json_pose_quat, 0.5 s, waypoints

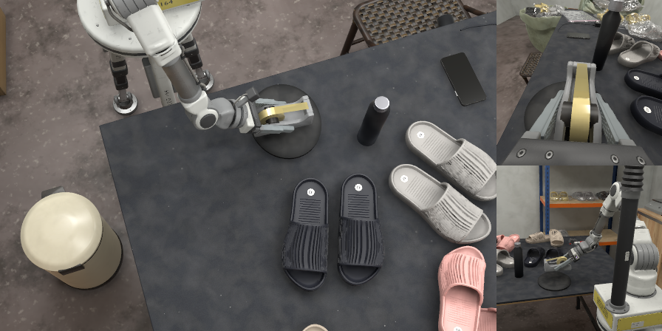R 473 257 89, 5 83 -55, 100 -6 0, 58. Camera 1076 -34 1529, -33 11 -94, 31 95 0
{"arm": {"position": [0.473, 0.257, 0.089], "rotation": [0.325, -0.642, -0.603, -0.345], "gripper": 0.058}}

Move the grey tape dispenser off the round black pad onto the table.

{"arm": {"position": [0.614, 0.110, 0.092], "rotation": [0.247, -0.751, -0.459, -0.406], "gripper": 0.048}}
